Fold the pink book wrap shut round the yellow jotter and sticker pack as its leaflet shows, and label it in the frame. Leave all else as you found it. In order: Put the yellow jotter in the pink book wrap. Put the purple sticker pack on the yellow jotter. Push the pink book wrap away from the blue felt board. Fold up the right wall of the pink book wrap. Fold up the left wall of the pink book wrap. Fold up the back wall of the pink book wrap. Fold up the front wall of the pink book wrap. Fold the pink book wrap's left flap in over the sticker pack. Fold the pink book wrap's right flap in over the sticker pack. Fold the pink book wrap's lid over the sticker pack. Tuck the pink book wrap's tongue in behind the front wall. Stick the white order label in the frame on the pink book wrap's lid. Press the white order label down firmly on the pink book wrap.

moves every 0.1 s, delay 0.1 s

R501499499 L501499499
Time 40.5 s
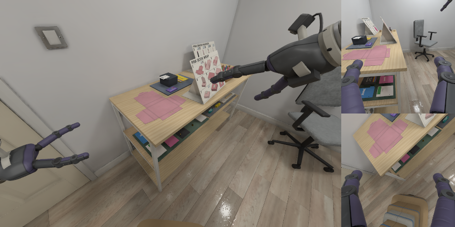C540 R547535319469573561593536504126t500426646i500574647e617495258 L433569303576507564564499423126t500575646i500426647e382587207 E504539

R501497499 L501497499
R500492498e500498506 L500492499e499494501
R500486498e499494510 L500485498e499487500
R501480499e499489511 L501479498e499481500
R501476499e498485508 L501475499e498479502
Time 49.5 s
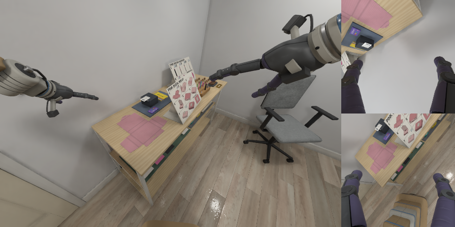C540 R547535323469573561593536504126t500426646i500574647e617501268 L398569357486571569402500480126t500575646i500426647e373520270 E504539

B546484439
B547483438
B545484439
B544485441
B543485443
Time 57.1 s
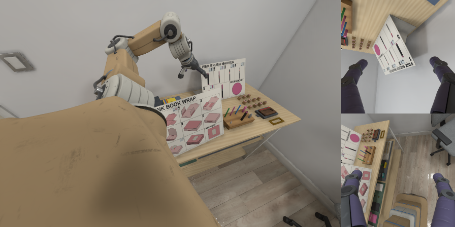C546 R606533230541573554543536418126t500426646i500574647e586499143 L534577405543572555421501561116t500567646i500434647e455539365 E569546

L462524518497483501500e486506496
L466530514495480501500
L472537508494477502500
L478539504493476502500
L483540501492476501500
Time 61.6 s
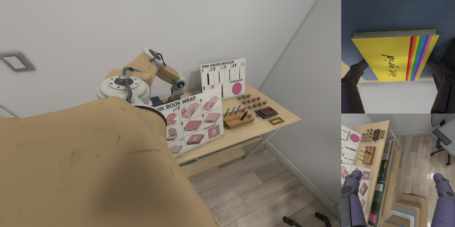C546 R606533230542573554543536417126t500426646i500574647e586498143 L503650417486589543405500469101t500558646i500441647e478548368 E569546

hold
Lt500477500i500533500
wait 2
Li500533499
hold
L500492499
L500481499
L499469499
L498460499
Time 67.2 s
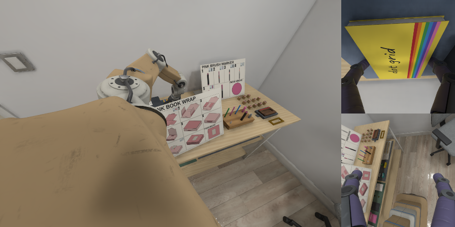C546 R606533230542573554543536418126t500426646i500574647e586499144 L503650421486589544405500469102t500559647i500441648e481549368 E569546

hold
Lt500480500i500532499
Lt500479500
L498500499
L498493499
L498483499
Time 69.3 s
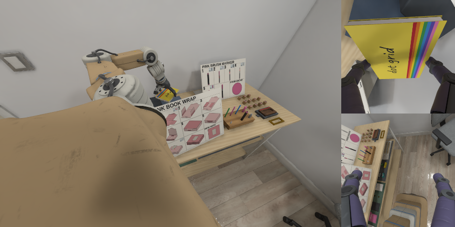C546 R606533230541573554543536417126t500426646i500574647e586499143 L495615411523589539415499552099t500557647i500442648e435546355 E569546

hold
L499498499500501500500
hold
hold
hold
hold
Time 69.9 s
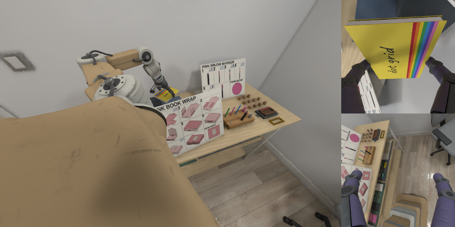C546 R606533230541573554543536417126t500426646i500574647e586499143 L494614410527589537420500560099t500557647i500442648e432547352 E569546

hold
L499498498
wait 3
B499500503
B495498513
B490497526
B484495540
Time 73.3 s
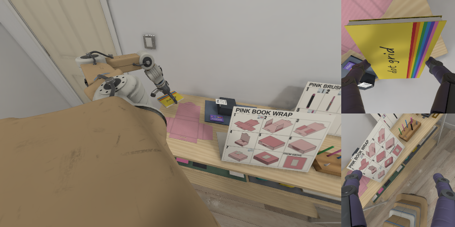C546 R606533230542573554543536417126t500426646i500574647e586499143 L501619399536589527441499581099t500558647i500442648e431547351 E569546

L523512467500528500500e507503505
L524512467500528499500
L523512468499527499500
L522512468499528500500
L522513468500527500500
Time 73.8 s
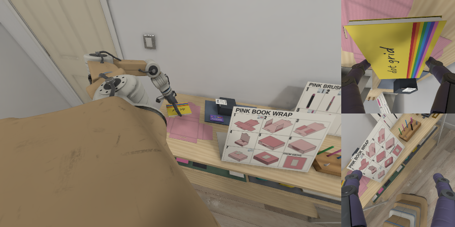C546 R606533230542573554543536417126t500426646i500574647e586499143 L514627382545589506487500599099t500558647i500442648e435547354 E569546

L521518469500524500500
L519523472500521500500
L514528479500514500500
L509530486500507500500
L504529491
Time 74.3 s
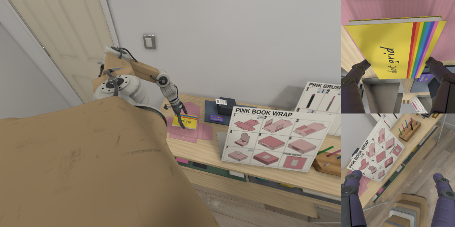C546 R606533230542573554543536417126t500426646i500574647e586499143 L524639369543590490523500597099t500558647i500442648e448544362 E569546

L501525494
L500519496
L499513498
L499505499
hold
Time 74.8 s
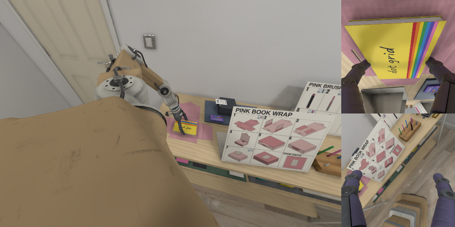C546 R606533230542573554543536417126t500426646i500574647e586499143 L525651367543590489524500597099t500558647i500442648e458545366 E569546

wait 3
Lt500482501i500527500
L500499499t500491502i500518502
Lt500504502i500501502
L499498499t500512501i500492501
Lt500515499i500485499
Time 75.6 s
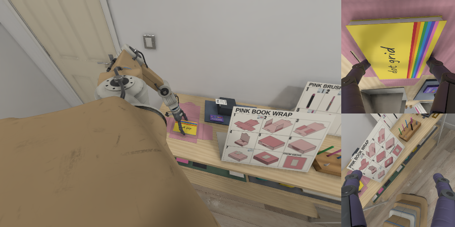C546 R606533230542573554543536417126t500426646i500574647e586499143 L525651367543590490524500597101t500559648i500442648e459545366 E569546

Lt500511498
Lt500506498i500491498
hold
hold
L500481499t500495500i500504500
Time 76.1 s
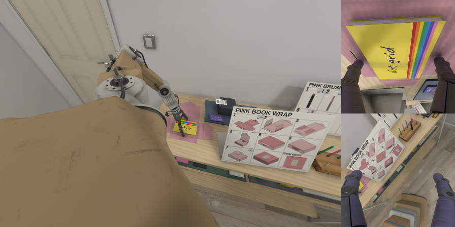C546 R606533230541573554543536417126t500426646i500574647e586499143 L525651367543590490524500597126t500574646i500427647e459545366 E569546

L502464500
L512460504500500499500t500495500
L525468509t500496499i500503499
L538480515499499500500t500497500i500503500
L546490519499498500500t500497500i500504500
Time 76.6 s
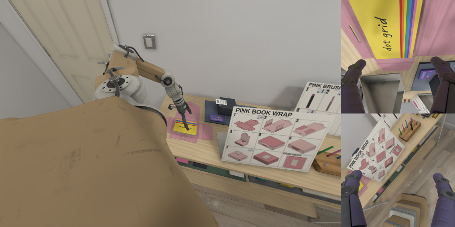C546 R606533230542573554543536417126t500426646i500574647e586499144 L532637370544589490523499597119t500567646i500432647e455543365 E569546

L549495519500498499500t500492502i500514503e548500508
L548496519501498499500t500499500i500501500
L545497518501498499500t500490502i500516502
L547496519500498499500t500504499i500496498
L548497519500498499500t500503499i500495498
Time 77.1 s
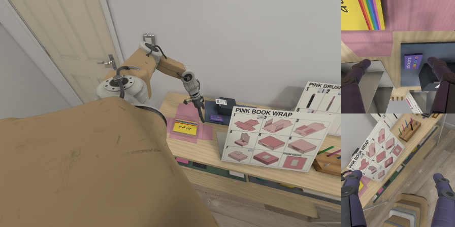C546 R606533230542573554543536417126t500426646i500574647e586498143 L556635381545589490520500598100t500560648i500443649e478543368 E569546

L545496518501498499500
L527497510
L510497503
hold
hold
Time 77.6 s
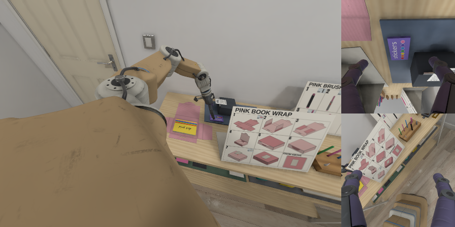C546 R606533230542573554543536417126t500426646i500574647e585498143 L571635387546588491518500598113t500565646i500436646e496545366 E569546

hold
hold
L499499499
hold
hold
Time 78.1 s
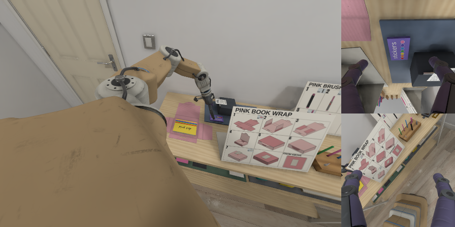C546 R606533230541573554543536417126t500426646i500574647e585498143 L571635387546588492518500598113t500565646i500436646e496546366 E569546

L499498499
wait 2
Lt500487500i500512500
hold
Lt500489500i500512500
Lt500495500i500512500
Lt500497500i500506500
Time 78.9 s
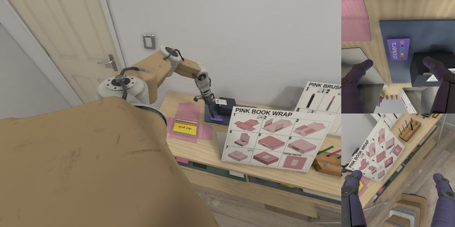C546 R606533230542573554543536417126t500426646i500574647e585498143 L571635387546588492518500598090t500553646i500447646e496546366 E569546

Lt500496500i500505500
Lt500494500i500504500
Lt500501500i500507500
Lt500488500i500526497
Lt500498500i500501500
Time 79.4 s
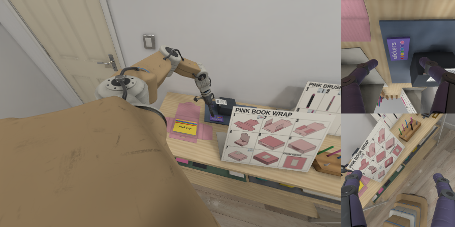C546 R606533230542573554543536417126t500426646i500574647e585498143 L571635387546588492518500598075t500547646i500456646e496546366 E569546

Lt500497500
Lt500502499
L504505498
L513517497
L519526497
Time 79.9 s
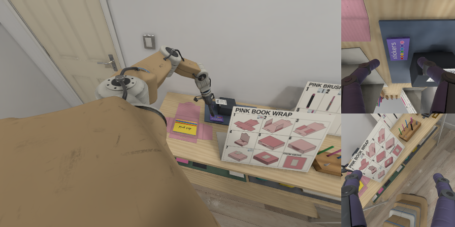C546 R606533230542573554543536417126t500426646i500574647e586498143 L572636387546588492518500598070t500544646i500458646e497546366 E569546

L518528496500499500500
L512523497
L506519498
L502515498
L501514498
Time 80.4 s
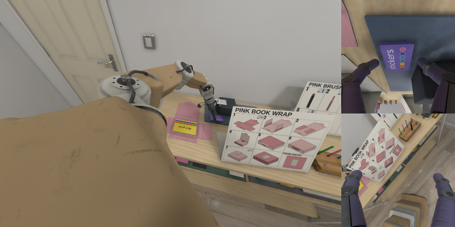C546 R606533230542573554543536417126t500426646i500574647e585498143 L579649387546588491518501598070t500544645i500457646e509557359 E569546

L500513497
hold
Lt500503501
Lt500503502i500499501
hold
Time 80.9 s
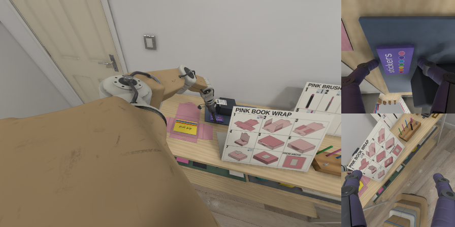C546 R607533230542573554543537418126t500426646i500574647e587499145 L581651389547588494517498599069t500542644i500457645e513560358 E569546

Lt500496495i500501500
Lt500491489i500501500
Lt500489486
Lt500490490
Lt500495495
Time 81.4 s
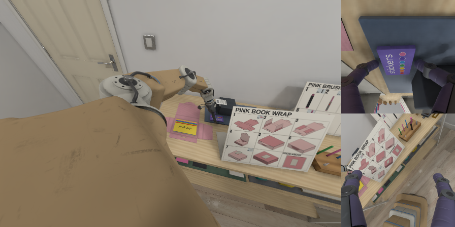C546 R606533230541573554543536418126t500426646i500574647e586499144 L581652387547588491518501598060t500534635i500458643e513561357 E569546

hold
hold
L498502499t500498500
L498495499t500497500
L499486500t500496500
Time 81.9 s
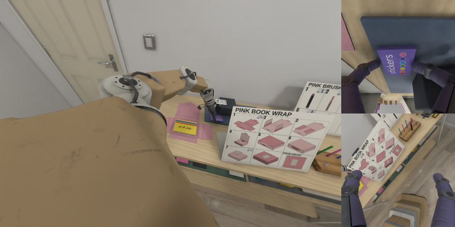C546 R606533230541573554543536418126t500426646i500574647e586499144 L580651387547588490518502598053t500529630i500460644e513561357 E569546

L497477499
L487470495501501500500t500498500
L475470491
L462479487500501500500
L454490484500502500500e452483514
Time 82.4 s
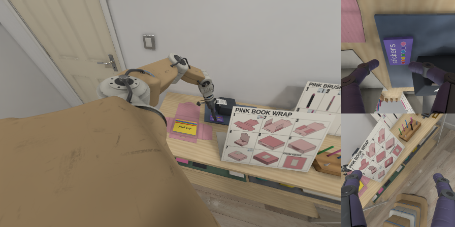C546 R606533230542573554543536417126t500426646i500574647e585498143 L575641385546588492518500598051t500525630i500457645e501550364 E569546

L450497483t500510505i500504500
L449499482499502500500t500508504i500509499
L450499483t500500499i500510486
L450499483499502500500t500494496i500509485
L449500483499502501500i500506488
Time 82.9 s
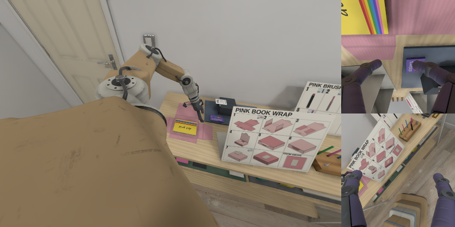C546 R606533230541573554543536418126t500426646i500574647e586498143 L551639377546588491520499598050t500531633i500465643e475545368 E569546

L450500483499502501500i500508495
L450499483499502500500i500510499
L454499484i500511499
L470499489500501500500t500508503i500502499
L489499495t500497499i500510498
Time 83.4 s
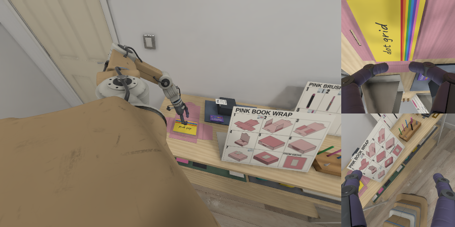C546 R606533230541573554543536417126t500426646i500574647e586499143 L526639369546588490522500597031t500525630i500478631e451543363 E569546

Lt500494499i500502500
Lt500492499
Lt500495500i500499501
L501498500t500504501i500492501
L517498506500500501500t500513503i500480508
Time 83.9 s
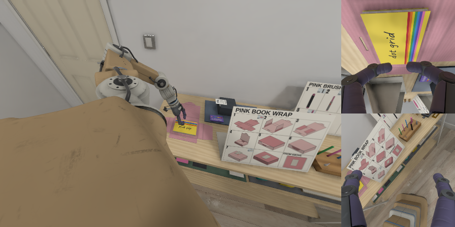C546 R606533230541573554543536417126t500426646i500574647e586499143 L523640368546588489523500597022t500521630i500482630e449543363 E569546

L538497513500499502500t500517509i500479511
L550497516500498502500t500514509i500484509
L552497517501498502500
L551496517501498502500e555501507
L550496517501497502500e557501503
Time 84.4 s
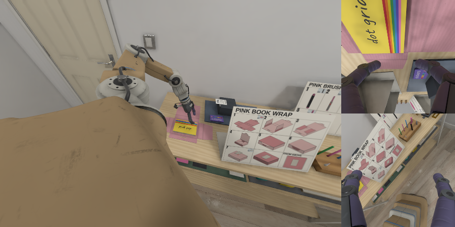C546 R606533230541573554543536417126t500426646i500574647e586499143 L541639375544589490521501598062t500539639i500461641e467545368 E569546

L551495518501497502500e559501498
L551497517501498502500
L548501515502498501500t500501500
L544507512502498501500
L535515505
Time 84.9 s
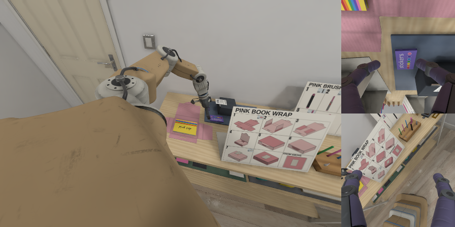C546 R606533230542573554543536417126t500426646i500574647e585498143 L567639384541591491518501598063t500540640i500460641e496546366 E569546

L526523499
L514518497
hold
hold
hold
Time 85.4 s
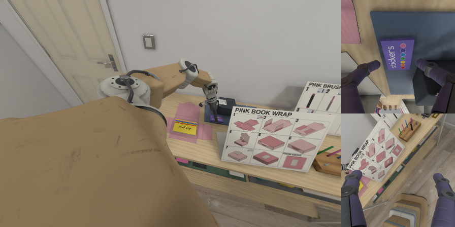C546 R606533230542573554543536417126t500426646i500574647e585498143 L580647386540591492517501599063t500540640i500460641e512555358 E569546

hold
L499499499
L499502500
L499508502
L499512502
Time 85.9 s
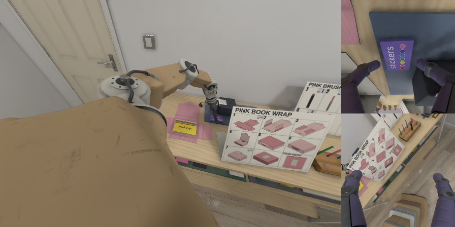C546 R606533230542573554543536417126t500426646i500574647e585498143 L580647386540591493517500599063t500540640i500460641e513555357 E569546

L499513501500500500500
L499510499
hold
Lt500501501
L498506498i500501501
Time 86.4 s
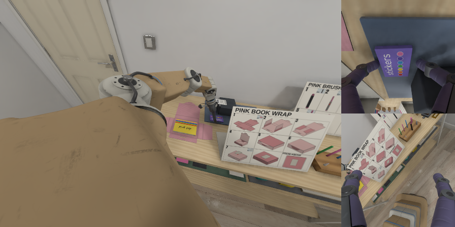C546 R606533230542573554543536418126t500426646i500574647e586499144 L581652388541591493517500599064t500540639i500460640e517561354 E569546

hold
Lt500502502i500502501
Lt500496498i500513491
Lt500489491i500514491
Li500513491
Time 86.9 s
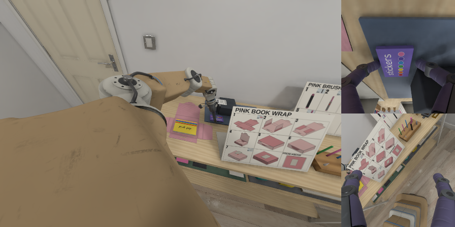C546 R606533230541573554543536418126t500426646i500574647e586499144 L581652389541591494516499599056t500538638i500465637e518561353 E569546

Lt500491494i500509496
Lt500497503i500501501
Lt500501506i500503501
hold
L497501495t500497500i500505496
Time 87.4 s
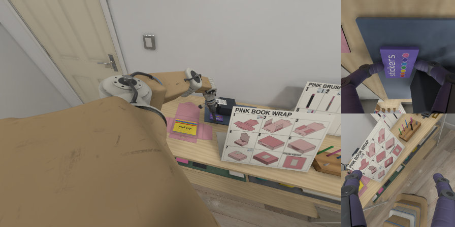C546 R606533230542573554543536418126t500426646i500574647e586498144 L580652388541591494517499599050t500536636i500469633e517562353 E569546

L497499496t500495498i500505496
L497496496t500494497i500507497
L497492497t500492494
L497488497t500492494i500509498
L496484498
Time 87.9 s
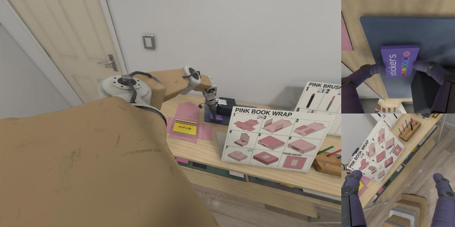C546 R606533230541573554543536417126t500426646i500574647e585498143 L580651387540591493517500599046t500534634i500471631e516560354 E569546

L495480499i500510497
L493478499i500511496
L494480499t500492497i500512495
Li500513495
Lt500491497i500514494
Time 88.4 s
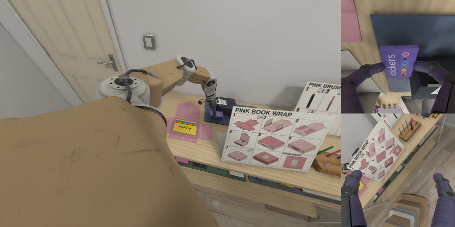C546 R606533230542573554543536417126t500426646i500574647e585498143 L578642388540591493517500599047t500534632i500471632e510552360 E569546

L499498498
hold
L490497495
L472496489
L458494484500501500500
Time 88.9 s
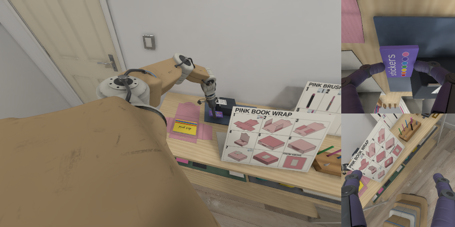C546 R606533230541573554543536417126t500426646i500574647e585498143 L575642387540591493517500599047t500534632i500471631e508551361 E569546

L453493482
L452494481499502500500e453488511
L452495480
L454494480
L453494481499502500500
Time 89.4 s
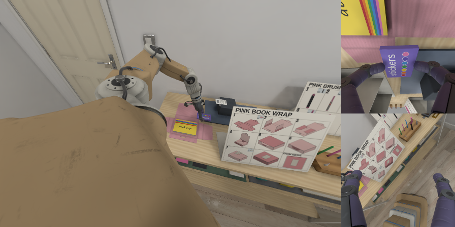C546 R606533230541573554543536417126t500426646i500574647e586498143 L551640377540591492518500598047t500534632i500471631e481545368 E569546

L453495482
L453496482
L457500483500501501500
L465509486
L474518490499501500500
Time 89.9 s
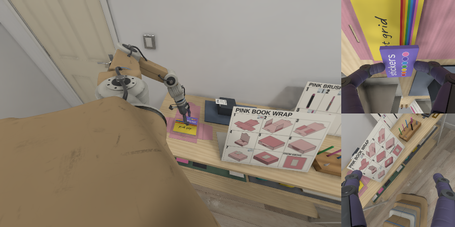C546 R606533230541573554543536418126t500426646i500574647e586499143 L529639369540592492520500598047t500534632i500471631e457543366 E569546

L484522494
L492520497
L497515498
L499509499
Lt500491498i500514493
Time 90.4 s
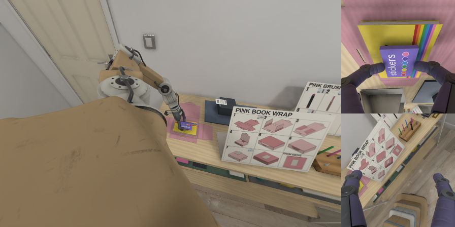C546 R606533230541573554543536417126t500426646i500574647e586499143 L523649367540591490521501598047t500534632i500471631e456545365 E569546

hold
hold
hold
R500505500506512507500e496496498 L500497499t500492498i500510496
R500512502513524514500e492491497 L500492499t500497499i500504499
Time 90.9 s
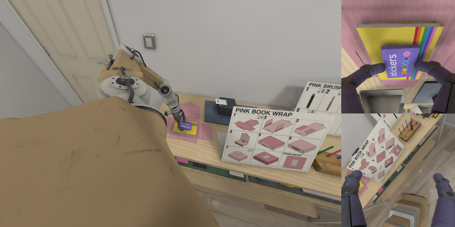C546 R606533230542573554542537417126t500426646i500574647e586499143 L523650367540591491521501598047t500535633i500472630e457545365 E569546

R499515503516530517500e490488498 L500473499500499500500t500501501i500499500
R499515502516530517500e490487501 L500455499499497501500t500503504i500497500
R500515502516530517500e490487504 L500448498493488503500t500505507i500494503
R501514502516530517500e496491508 L502449498486479506500t500512512i500488515
R501515503516530517500e502496512 L504453499481472508500t500507510
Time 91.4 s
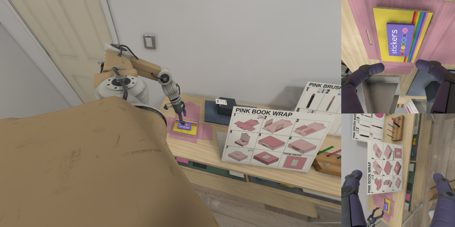C546 R607542232547572550482564425126t500426646i500574647e581492144 L523632367539592490509508599055t500539638i500468632e449542363 E569546

R501515503516529517500 L505457499479469509500t500504506i500491512
R500515503517530517500 L506459498478467509500i500495505
R499514503516530517500e502497515 L507460496479467509500t500501500
R500514503516530517500e498493515 L508462495479468509500t500500499
R501514503516530517500 L510463495478468509500
